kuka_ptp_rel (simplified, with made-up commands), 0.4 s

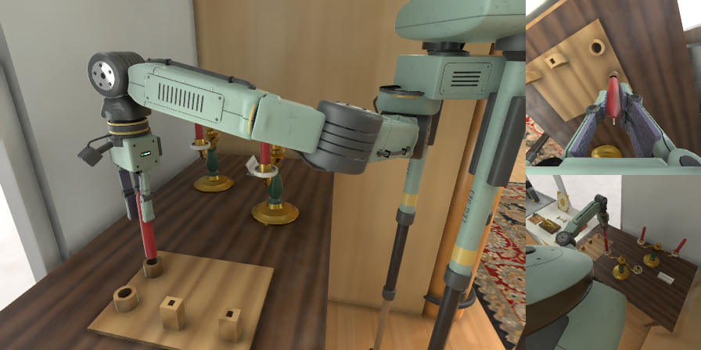R joints -57 100 80 74 -97 -103 112, 789 198 157, 0 0 -100, 75 -66 0, 18. Torso joints 611. Base. Camera 567 716 440, -1 -92 -38, -100 1 0

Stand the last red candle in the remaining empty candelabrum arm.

PTP_REL {A1 -0.36, A2 1.68, A3 -0.84, A4 3.98, A5 -2.40, A6 -0.55, A7 -4.17}
GRIP(10.1)
SET_torso({t1 1.6})
